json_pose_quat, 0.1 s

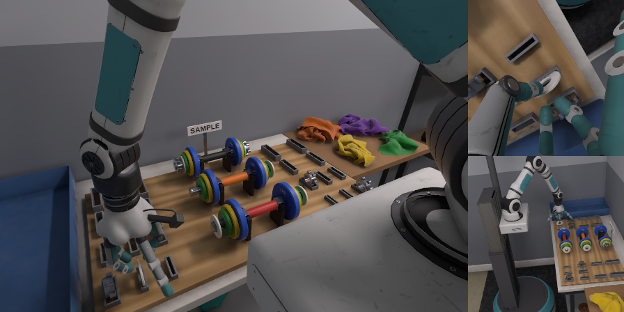R 420 322 94, 0 1 -100, -1 100 1, 23, tips 0 -19 146, 111 -36 131, 12 16 147, -11 16 146, -112 -36 129. Base. Camera -9 324 561, 76 -41 -50, -46 -89 1
{"arm": {"position": [0.420, 0.322, 0.094], "rotation": [0.000, -0.003, 1.000, 0.003], "gripper": 0.023, "thumb": [0.000, -0.019, 0.146], "index": [0.111, -0.036, 0.131], "middle": [0.012, 0.016, 0.147], "ring": [-0.011, 0.016, 0.146], "little": [-0.112, -0.036, 0.129]}, "base": [0.000, 0.000, 0.000]}

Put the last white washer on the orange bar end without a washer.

{"arm": {"position": [0.421, 0.322, 0.092], "gripper": 0.022, "thumb": [0.000, -0.019, 0.147], "index": [0.114, -0.037, 0.129], "middle": [0.011, 0.015, 0.146], "ring": [-0.010, 0.015, 0.146], "little": [-0.112, -0.036, 0.130]}}
